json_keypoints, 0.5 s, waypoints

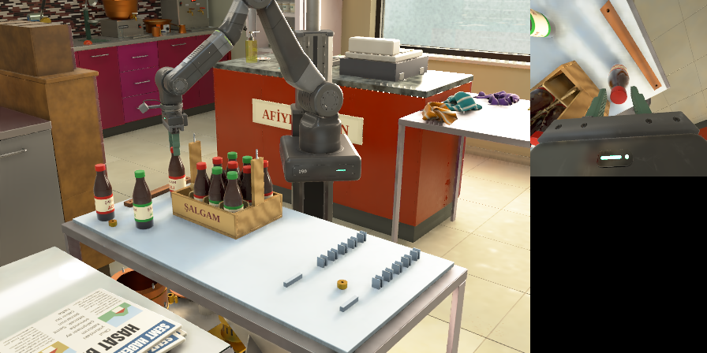R 215 -488 176, 0 0 -100, -95 -31 0, 43. Base. Camera 1999 -257 724, -94 3 -34, 4 100 -2
{"arm": {"points": [214.7, -488.3, 295.9, 244.8, -477.9, 176.0, 184.6, -497.7, 175.9]}, "base": [0.0, 0.0, 0.000]}

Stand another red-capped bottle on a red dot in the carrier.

{"arm": {"points": [215.2, -488.1, 300.8, 224.7, -484.5, 180.8, 205.7, -490.7, 180.8]}, "base": [0.1, 0.1, 0.000]}
